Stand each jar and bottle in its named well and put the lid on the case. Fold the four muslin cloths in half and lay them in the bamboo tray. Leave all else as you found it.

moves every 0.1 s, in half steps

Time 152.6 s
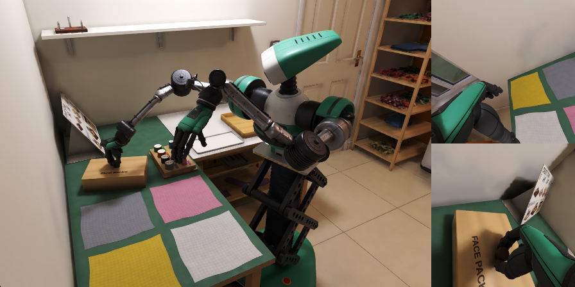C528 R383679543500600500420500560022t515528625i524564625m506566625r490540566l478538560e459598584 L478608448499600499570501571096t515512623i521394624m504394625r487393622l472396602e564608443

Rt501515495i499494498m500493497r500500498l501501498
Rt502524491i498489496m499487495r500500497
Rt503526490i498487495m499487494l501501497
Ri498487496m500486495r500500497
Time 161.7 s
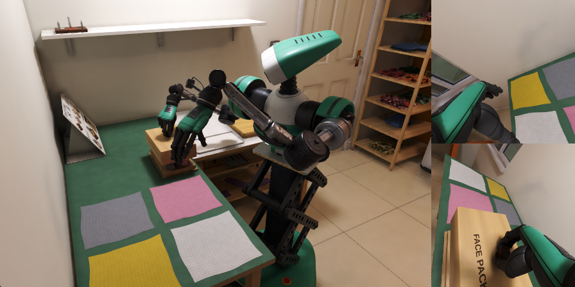C528 R442660582492600496473493404013t515533624i524561624m505563625r490543556l478542551e515657633 L478608448499600499570501571096t515512623i521394624m504394625r487393622l472396602e564608443

R505512507
R503514505
R502518502
R502518500
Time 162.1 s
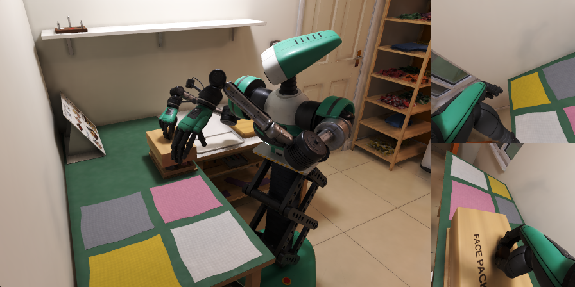C528 R442664583491600496473494404013t515533624i524561624m505563625r490543556l478542551e518658633 L478608448499600499570501571096t515512623i521394624m504394625r487393622l472396602e564608443

R502518500
R502516500t503522491i497487495m500486493
R502516500
R500516500
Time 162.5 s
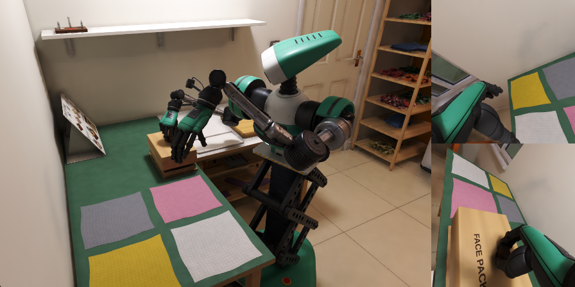C528 R442668583491600497473494404013t516534623i524561624m505563624r490543556l478542551e520659633 L478608448499600499570501571096t515512623i521394624m504394625r487393622l472396602e564608443

R500512500e509500504
R500506500
R502502500
hold
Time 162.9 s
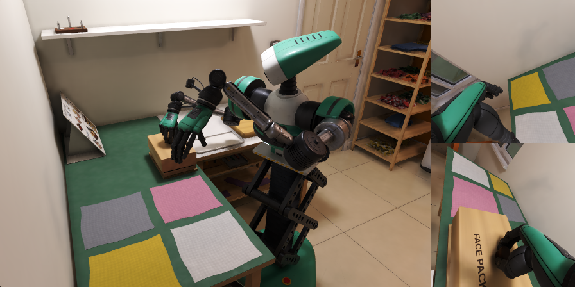C528 R442670583491600496473494404013t516534623i524561624m505563624r490543556l478542551e521659633 L478608448499600499570501571096t515512623i521394624m504394625r487393622l472396602e564608443

hold
hold
R500498498
R500500498498498502500
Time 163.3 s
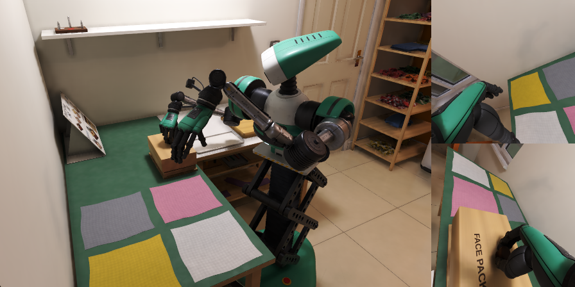C528 R442670583491600496473494404013t516534623i524561624m505563624r490543556l478542551e521660633 L478608448499600499570501571096t515512623i521394624m504394625r487393622l472396602e564608443

R500502500498496502500
R502502500498496500500
hold
hold
